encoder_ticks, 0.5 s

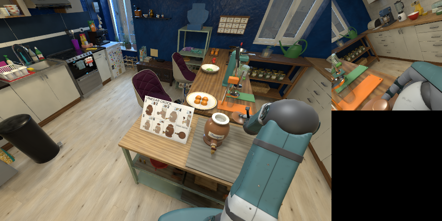R joints 33 34 108 -25 79, 648 -339 1148, 87 14 -47, 8 -99 -14, 12, tips 14 27 124, 15 64 125, 7 45 63. Torso joints 764. Base. Camera 25 172 1724, 76 0 -65, 0 -100 0
2424,2434,3282,1763,2944,12,14,27,124,15,64,125,7,45,63,764,0,0,2048

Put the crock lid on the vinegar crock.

2315,2335,3347,1822,2795,0,18,50,117,19,42,117,7,45,63,764,0,0,2048
